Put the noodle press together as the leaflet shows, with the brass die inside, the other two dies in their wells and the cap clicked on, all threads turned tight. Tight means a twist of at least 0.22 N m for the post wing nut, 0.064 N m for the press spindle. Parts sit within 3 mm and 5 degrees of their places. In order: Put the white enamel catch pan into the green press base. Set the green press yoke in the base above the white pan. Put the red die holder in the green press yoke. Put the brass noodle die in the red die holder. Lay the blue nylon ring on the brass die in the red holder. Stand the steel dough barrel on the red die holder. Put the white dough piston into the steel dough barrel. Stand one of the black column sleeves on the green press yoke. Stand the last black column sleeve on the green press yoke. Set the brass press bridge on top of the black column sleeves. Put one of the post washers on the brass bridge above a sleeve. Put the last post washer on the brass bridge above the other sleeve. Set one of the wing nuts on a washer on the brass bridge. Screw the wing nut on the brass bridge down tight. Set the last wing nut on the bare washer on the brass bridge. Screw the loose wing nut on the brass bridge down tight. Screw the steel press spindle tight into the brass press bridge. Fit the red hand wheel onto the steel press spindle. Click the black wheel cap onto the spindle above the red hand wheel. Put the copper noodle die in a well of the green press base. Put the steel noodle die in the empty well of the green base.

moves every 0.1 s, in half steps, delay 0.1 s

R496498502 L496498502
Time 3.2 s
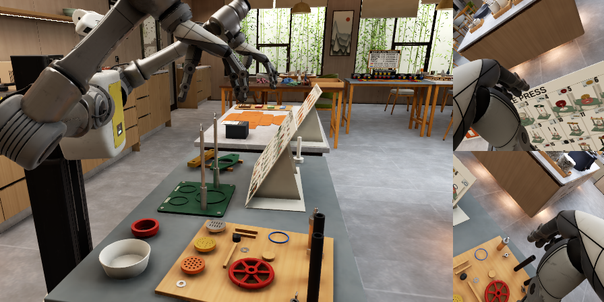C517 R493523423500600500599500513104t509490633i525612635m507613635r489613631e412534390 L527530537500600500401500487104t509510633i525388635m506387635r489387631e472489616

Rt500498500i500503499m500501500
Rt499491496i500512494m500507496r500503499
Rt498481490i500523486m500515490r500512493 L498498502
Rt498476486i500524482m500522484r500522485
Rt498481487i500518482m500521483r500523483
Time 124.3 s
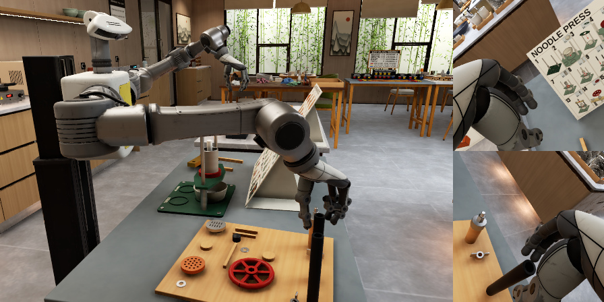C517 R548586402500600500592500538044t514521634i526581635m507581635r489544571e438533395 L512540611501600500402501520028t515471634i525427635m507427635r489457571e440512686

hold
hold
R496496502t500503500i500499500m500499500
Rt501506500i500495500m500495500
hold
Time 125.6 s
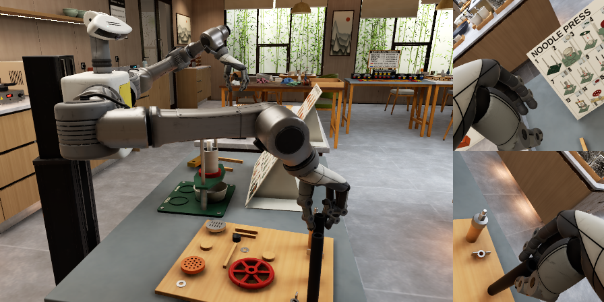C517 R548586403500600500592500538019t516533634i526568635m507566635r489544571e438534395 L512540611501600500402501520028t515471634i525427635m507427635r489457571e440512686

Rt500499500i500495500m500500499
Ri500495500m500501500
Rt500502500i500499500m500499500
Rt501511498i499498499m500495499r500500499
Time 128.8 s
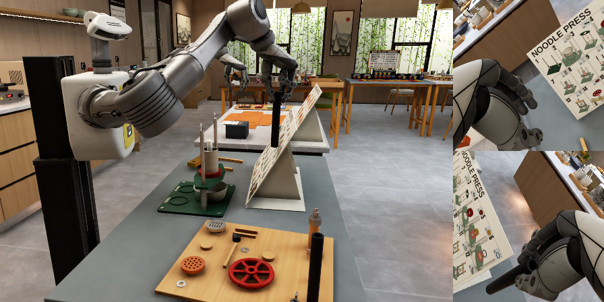C517 R536530484500600500587500550013t516535634i526564635m507565635r489547560e468525411 L512540611500600500402500520028t515471634i525427635m507427635r489457571e440512686

R509460604502496500500t501518494
R510466593t501518494
R509474578t500518494
R503486544t500518494
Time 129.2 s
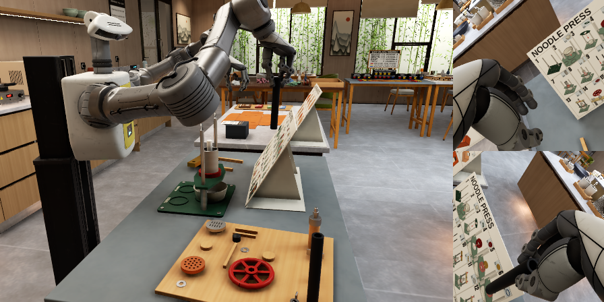C517 R539523504500600500586500551013t516535634i526564635m507565635r489547560e483522426 L512540611500600500402501520028t515471634i525427635m507427635r489457571e440512686

R499494512t500518494
Rt500518494
R498498496t500518494
Rt500518494
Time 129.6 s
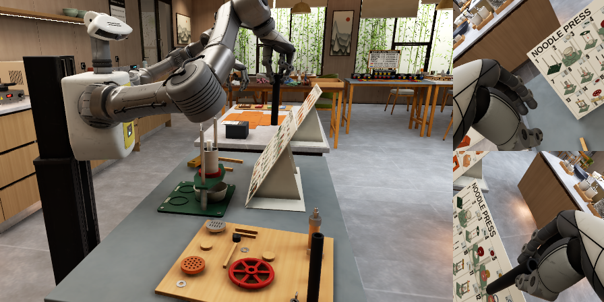C517 R539522506500600500586499551013t516535634i526564635m507565635r489547560e484522427 L511540611501600500402501520028t515471634i525427635m507427635r489457571e440512686

Rt500518494
R498500498t500518494
R500500496t500518494
Rt500518494
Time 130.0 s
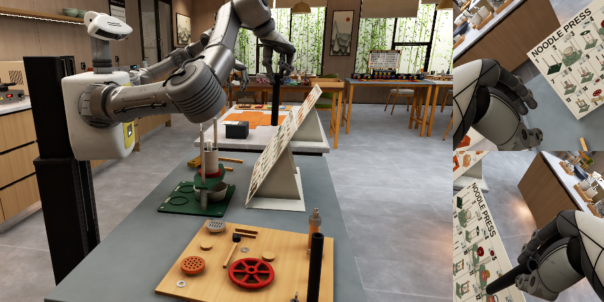C517 R540523506500600500586499551013t516535634i526564635m507565635r489547560e484522427 L512540611501600500402501520028t515471634i525427635m507427635r489457571e440512686

Rt500518494
Rt500518494
Rt500518494
Rt500518494 B497500500
Rt500518494 B486500500
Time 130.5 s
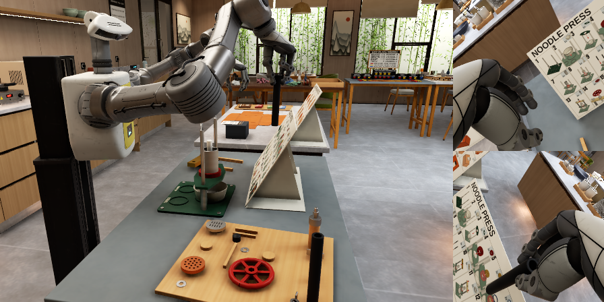C517 R539523506500600500586500551013t516535634i526564635m507565635r489547560e483522427 L511541611500600500402500520028t515471634i525427635m507427635r489457571e439512686

Rt500518494 B472499500
Rt500518494 B459499500
Rt500518494 B448499500
Rt500518494 B442499500
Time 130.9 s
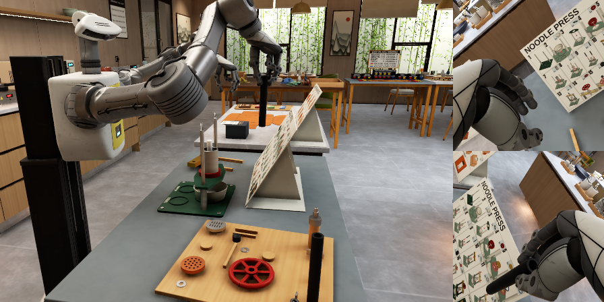C517 R519522503501600501586499551013t516535634i526564635m507565635r489547560e467521424 L491540608501600500402501520028t515471634i525427635m507427635r489457571e423512684

Rt500518494 L500500500 B441499500
R502502502498500500500t500518494 B445499500
Rt500518494 B452499499
Rt500518494 B462499499
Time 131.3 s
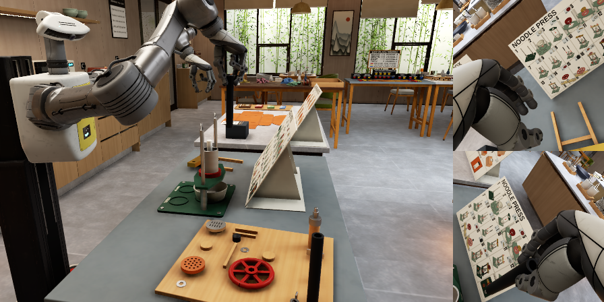C517 R499522500501600500586500551013t516535634i526564635m507565635r489547560e444522421 L471540605501600500402501520028t515471634i525427635m507427635r489457571e400512680

Rt500518494 B475499500
Rt500518494
Rt500518494 L504502500500500502500
Rt500518494
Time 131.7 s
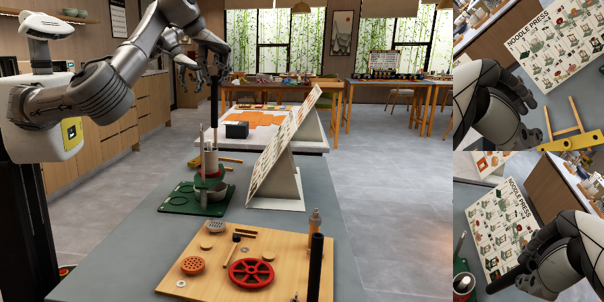C517 R494523499500600500586500551013t516535634i526564635m507565635r489547560e438522420 L466541604500600500402500520028t515471634i525427635m507427635r489457571e394512679

Rt500518494
R488492497t500518494
Rt500518494
Rt500518494
